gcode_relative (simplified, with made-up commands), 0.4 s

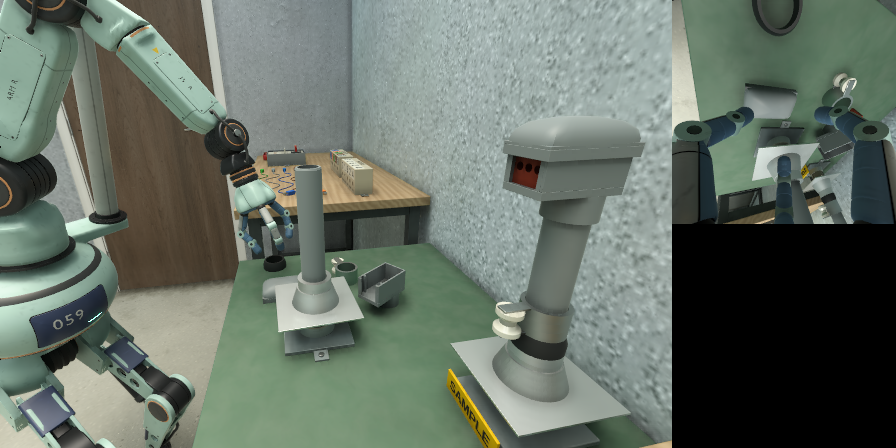R 415 254 124, 37 4 -93, 87 32 36, 78, tips 0 -47 146, 41 23 146, -40 24 147. Base. Camera 821 -310 418, -38 86 -35, 92 40 -2

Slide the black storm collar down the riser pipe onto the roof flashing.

G91 G1 X-32.3 Y27.0 Z-29.0 A-3.3 B6.1 C14.6 S78.3
